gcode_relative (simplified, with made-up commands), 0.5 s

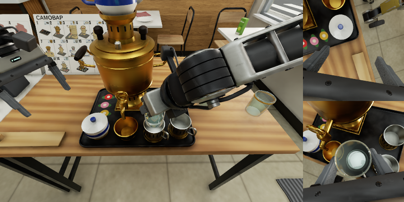R 375 -11 161, 50 29 -82, 51 -86 0, 67. L 369 276 196, -13 -22 -97, -87 49 0, 100. Base. Head 0 46. Camera 121 0 441, 69 0 -72, 0 -100 0

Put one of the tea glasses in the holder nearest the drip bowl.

T1 G91 G1 X0.2 Y-0.1 Z-22.3 A0.0 B0.5 C0.0 S57.8
